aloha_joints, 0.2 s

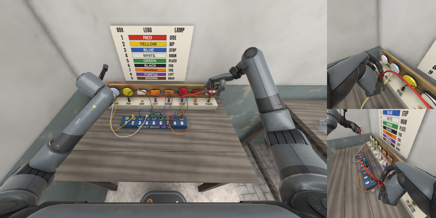R joints 41 43 -5 81 90 -104 -6, 574 -254 237, -51 29 -81, 67 73 -16, 0, tips 14 35 107, 25 58 110, 6 45 64, -14 43 57. L joints 18 44 -18 120 9 -94 113, 608 311 240, 53 -23 -81, -34 -94 4, 0, tips 15 -35 107, 25 -59 109, 6 -45 64, -14 -43 56. Torso joints 739. Base. Head 0 49. Camera 129 0 631, 66 0 -75, 0 -100 0
[0.319, 0.773, -0.306, 2.090, 0.155, -1.639, 1.968, 0.00, 0.015, -0.035, 0.107, 0.025, -0.059, 0.109, 0.006, -0.045, 0.064, -0.014, -0.043, 0.056, 0.708, 0.753, -0.091, 1.420, 1.563, -1.822, -0.101, 0.00, 0.014, 0.035, 0.107, 0.025, 0.058, 0.110, 0.006, 0.045, 0.064, -0.014, 0.043, 0.057, 0.739, 0.000, 0.000, 0.000, 0.000, 0.849]

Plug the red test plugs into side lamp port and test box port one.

[0.380, 0.690, -0.349, 1.988, 0.089, -1.575, 2.078, 0.00, 0.021, -0.055, 0.096, 0.023, -0.039, 0.094, 0.006, -0.045, 0.064, -0.014, -0.043, 0.056, 0.821, 0.686, -0.143, 1.207, 1.596, -1.804, -0.156, 0.00, 0.022, 0.056, 0.095, 0.023, 0.037, 0.094, 0.006, 0.045, 0.064, -0.013, 0.043, 0.057, 0.738, 0.000, 0.000, 0.000, 0.002, 0.850]
